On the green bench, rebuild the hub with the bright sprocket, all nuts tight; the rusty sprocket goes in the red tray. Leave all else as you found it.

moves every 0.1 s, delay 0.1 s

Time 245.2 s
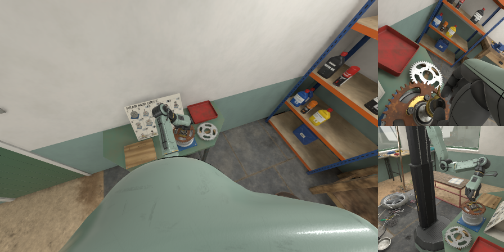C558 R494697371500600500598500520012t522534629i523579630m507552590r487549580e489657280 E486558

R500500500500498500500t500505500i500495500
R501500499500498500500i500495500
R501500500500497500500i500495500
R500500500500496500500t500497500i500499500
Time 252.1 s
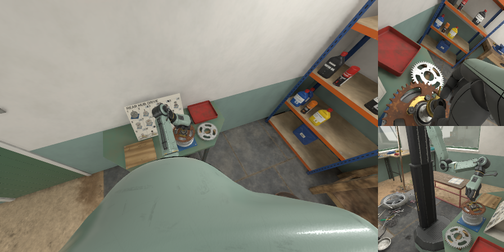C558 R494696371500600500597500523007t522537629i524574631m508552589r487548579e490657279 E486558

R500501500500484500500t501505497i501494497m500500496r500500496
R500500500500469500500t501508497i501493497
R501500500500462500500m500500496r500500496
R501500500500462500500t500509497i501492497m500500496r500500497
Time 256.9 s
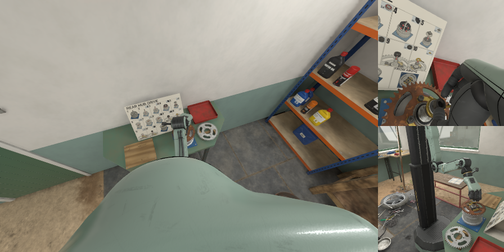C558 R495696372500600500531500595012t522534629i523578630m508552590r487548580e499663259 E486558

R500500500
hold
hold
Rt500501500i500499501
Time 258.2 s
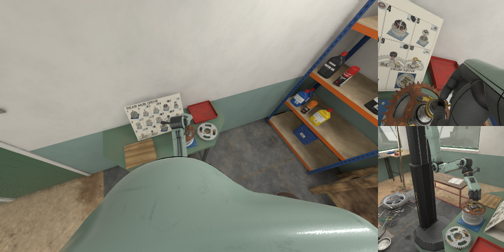C558 R495696372500600500532500595007t522536629i524572630m508552587r487548577e499663260 E486558

R500500500500499500500i501495498m500500496r500500497
R500500500500488500500t500506498i501494498m500500496r500501497
R499500501500476500500m500500496r500501497
R500501501500470500500t501507497i501493497m500500497r500501497
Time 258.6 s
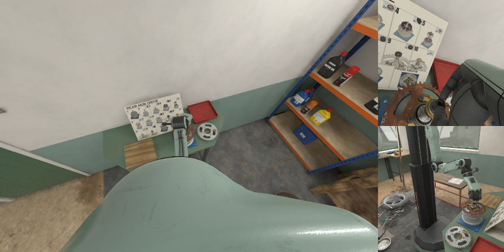C558 R494696372501600499514500599007t522536629i524572631m508552582r487549573e500663259 E486558

R500500501500469500500t501508497i501492497m500501497r500501497
R500500501500469500500
R500500501500468500500t501510496i502491496m500501497r500501498
R500500501500466500500
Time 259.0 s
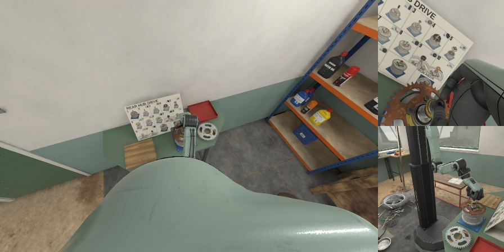C558 R494696372501600500466500594007t522536629i524572631m508553578r487550570e502662263 E486558

R500500501500465501500r500501498
R499500501500464501500
R499500501500462500500
R500499500500471500500
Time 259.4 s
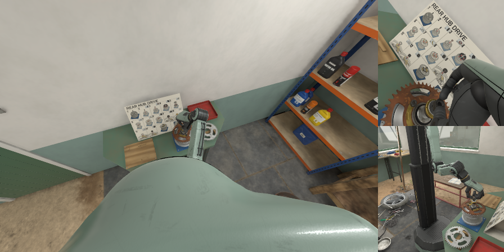C558 R494696373500600501421500562007t522537629i525572631m508554577r486551568e506659275 E486558

R500499500499487500500
R500498500
R500497500
hold
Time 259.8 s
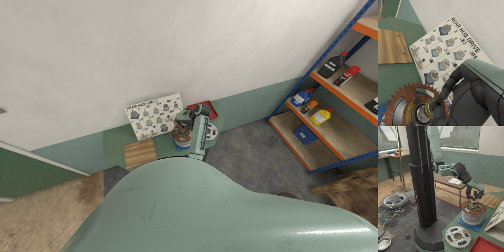C558 R494695373500600500415500552007t522537629i525572631m508554577r486551568e507658279 E486558

R500499500
hold
hold
hold
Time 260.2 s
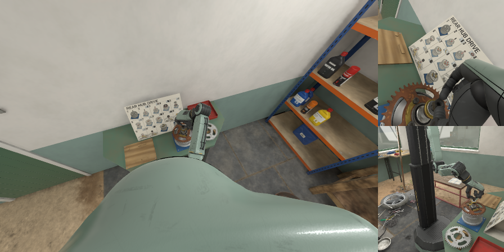C558 R494695372500600500415500552007t522537629i525572631m508554577r486551568e507658279 E486558

hold
R501499500
hold
hold
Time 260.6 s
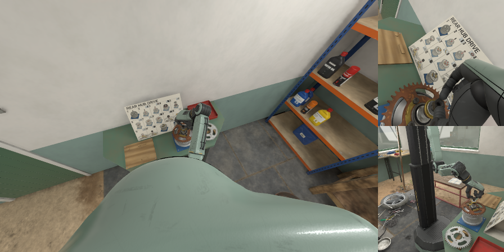C558 R494695372500600500415500552007t522537629i525572631m508554577r486551568e507657279 E486558

R501497499
R500494499
R499492499
R497492498500501500500
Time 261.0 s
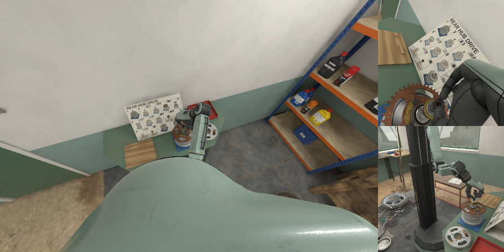C558 R494693372500600500415500552007t522537629i525572631m508554577r486551568e507657279 E486558

R493495494500502500500
R487500488500504500500
R480507482500507500500
R473514478500509500500
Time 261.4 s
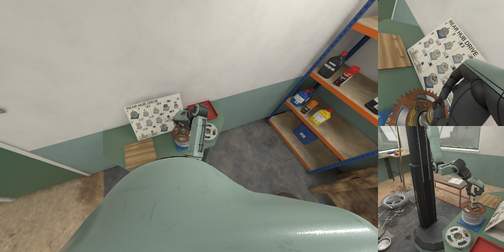C558 R488693367500600500419500558007t522537629i525572631m508554577r486551568e504660272 E486558

R467520476500510500500
R464526475500511500500
R463530476501512500500
R464533478501512500500
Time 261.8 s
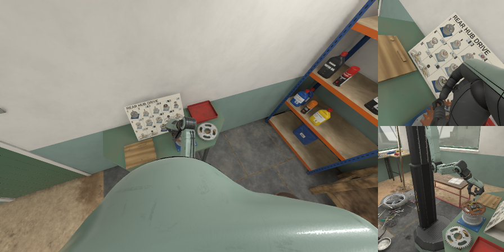C558 R473704357501600500430501571007t522537629i525572631m508554577r486551568e500663255 E486558

R467537479500512500500
R471541481500513501500
R477543485501513501500
R483544487501512500500
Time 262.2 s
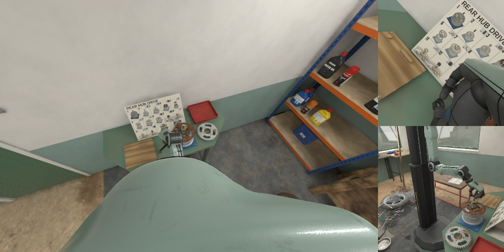C558 R460721349501600500445501583007t522537629i525572631m508554577r486551568e501664243 E486558

R490542491501511500500
R494538494501510501500
R497532496500507501500
R499526498500505501500
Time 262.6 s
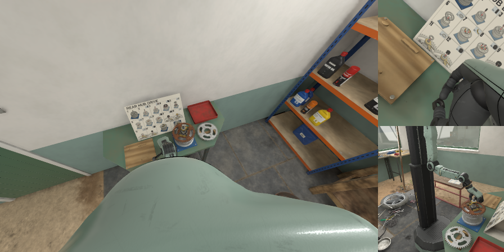C558 R457738345501600500457501590007t522537629i525572631m508554577r486551568e502664241 E486558

R500519499
R500514500500501500500
R500510500
R500507500
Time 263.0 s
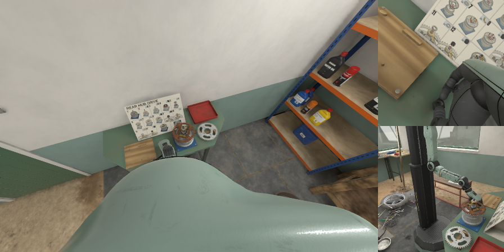C558 R457745345500600500460501591007t522537629i525572631m508554577r486551568e501664242 E486558

hold
hold
hold
Rt501508496i500493497m500500499
